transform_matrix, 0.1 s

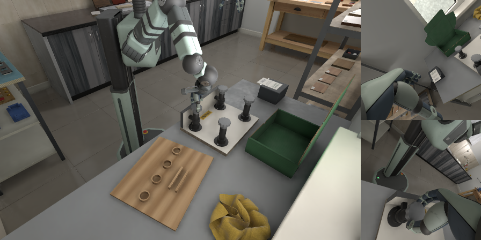R 355 -384 135, 3 -11 -99, -27 96 -12, 41, tips 12 11 105, 20 65 105, 5 65 105, -8 34 52. L 490 42 423, 0 1 -100, -91 42 1, 81, tips 13 10 103, 18 -89 104, 3 -89 105, -11 -90 102. Base. Camera 358 -1107 669, -7 76 -65, 100 9 0
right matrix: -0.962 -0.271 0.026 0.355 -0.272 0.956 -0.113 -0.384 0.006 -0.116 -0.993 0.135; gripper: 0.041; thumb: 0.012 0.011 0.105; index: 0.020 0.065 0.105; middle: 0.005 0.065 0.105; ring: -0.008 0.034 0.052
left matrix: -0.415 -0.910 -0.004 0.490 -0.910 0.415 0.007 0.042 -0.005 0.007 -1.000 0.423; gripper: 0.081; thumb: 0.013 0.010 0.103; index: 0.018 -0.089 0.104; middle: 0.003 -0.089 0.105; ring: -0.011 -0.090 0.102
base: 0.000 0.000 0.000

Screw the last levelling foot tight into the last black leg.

right matrix: -0.977 0.212 -0.032 0.356 0.215 0.969 -0.119 -0.384 0.006 -0.123 -0.992 0.135; gripper: 0.026; thumb: 0.014 0.035 0.100; index: 0.018 0.052 0.103; middle: 0.005 0.052 0.102; ring: -0.008 0.034 0.050
left matrix: -0.415 -0.910 -0.004 0.490 -0.910 0.415 0.006 0.043 -0.004 0.006 -1.000 0.423
